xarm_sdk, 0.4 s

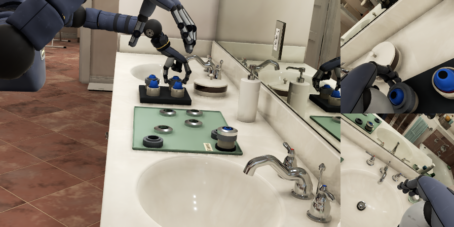R 390 -419 335, 0 0 -100, 98 -20 0, 96, tips 15 -12 123, 21 106 124, 4 106 125, -13 107 122, -28 104 102. L 613 399 63, 0 0 -100, -100 -8 0, 58, tips 15 -10 124, 24 -83 125, 6 -83 125, -10 -41 62, -22 -40 57. Base. Camera 202 -1426 497, 20 93 -29, 98 -19 8
right.set_servo_cartesian([390.3, -419.2, 335.4, -179.8, 0.0, 78.6])
right.set_gripper_position(850)
right.move_thumb(15.0, -12.0, 123.1)
right.move_index(21.1, 105.6, 124.2)
right.move_middle(4.0, 106.3, 125.3)
right.move_ring(-12.5, 106.7, 121.6)
right.move_little(-28.1, 104.4, 102.2)
left.set_servo_cartesian([612.7, 399.0, 62.8, 179.7, 0.0, -85.4])
left.set_gripper_position(518)
left.move_thumb(15.3, -9.6, 124.5)
left.move_index(24.2, -82.9, 125.3)
left.move_middle(6.2, -83.3, 125.3)
left.move_ring(-9.9, -40.7, 62.0)
left.move_little(-21.6, -39.5, 56.9)
base.move(0.0, 0.0, 0.0)

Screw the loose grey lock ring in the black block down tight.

right.set_servo_cartesian([390.7, -419.5, 335.2, -179.8, 0.0, 78.6])
left.set_servo_cartesian([614.5, 399.9, 63.8, 180.1, 0.1, -36.3])
left.move_thumb(15.1, -9.3, 124.5)
left.move_index(24.3, -82.7, 125.2)
left.move_middle(6.1, -82.7, 125.4)
left.move_ring(-9.9, -40.8, 65.3)
left.move_little(-21.6, -39.5, 58.9)
base.move(-0.1, 0.0, 0.0)
